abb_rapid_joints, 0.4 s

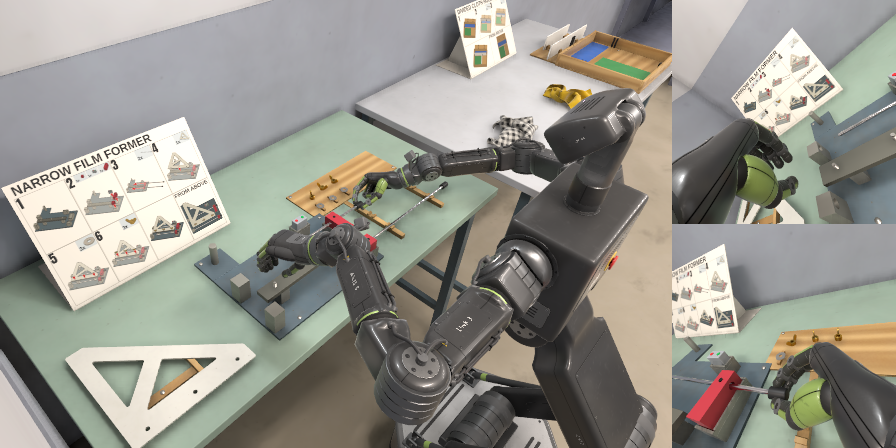R joints 61 37 -76 93 55 -25 82, 564 1 57, -1 82 -57, 100 1 0, 10, tips 15 34 124, 24 59 124, 8 59 125, -10 43 56, -22 42 51. L joints 31 101 -28 130 51 -55 58, 439 419 190, 28 17 -95, -94 -13 -30, 18, tips 15 -30 124, 21 -63 125, 4 -63 125, -12 -64 121, -27 -66 109. Torso joints 367. Base. Camera -131 895 980, 49 -56 -67, -72 -69 5
T_ROB_R: MoveAbsJ [61.2,36.9,-76.4,93.0,54.5,-24.8,81.5], vmax, fine, tool0;
T_ROB_R: g_MoveTo 9.7;
T_ROB_R: Set_thumb [15.0,34.2,123.9];
T_ROB_R: Set_index [24.0,58.5,124.5];
T_ROB_R: Set_middle [7.9,59.2,125.1];
T_ROB_R: Set_ring [-10.0,43.2,55.8];
T_ROB_R: Set_little [-21.9,42.0,50.7];
T_ROB_L: MoveAbsJ [31.3,101.1,-28.1,129.6,50.8,-55.2,57.9], vmax, fine, tool0;
T_ROB_L: g_MoveTo 17.7;
T_ROB_L: Set_thumb [14.6,-30.5,124.2];
T_ROB_L: Set_index [20.6,-63.1,125.4];
T_ROB_L: Set_middle [3.8,-63.2,125.4];
T_ROB_L: Set_ring [-12.4,-63.6,121.4];
T_ROB_L: Set_little [-27.0,-65.6,109.2];
Set_torso [367.2];
Set_base [0.0,0.0,0.0];

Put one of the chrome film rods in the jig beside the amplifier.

T_ROB_R: MoveAbsJ [59.4,31.0,-73.9,91.5,47.9,-28.6,85.6], vmax, fine, tool0;
T_ROB_R: g_MoveTo 0.0;
T_ROB_R: Set_thumb [17.0,62.2,111.9];
T_ROB_R: Set_index [20.9,46.8,119.9];
T_ROB_R: Set_middle [4.9,42.2,115.1];
T_ROB_R: Set_ring [-10.1,43.4,55.7];
T_ROB_R: Set_little [-21.2,41.1,51.4];
T_ROB_L: MoveAbsJ [34.7,114.0,-41.7,121.3,52.3,-34.9,54.7], vmax, fine, tool0;
T_ROB_L: g_MoveTo 17.6;
T_ROB_L: Set_thumb [14.7,-29.9,124.1];
T_ROB_L: Set_index [19.9,-63.7,124.6];
T_ROB_L: Set_middle [4.1,-64.0,125.5];
T_ROB_L: Set_ring [-12.4,-64.0,121.5];
T_ROB_L: Set_little [-27.2,-66.2,109.1];
Set_base [0.2,0.0,0.0];
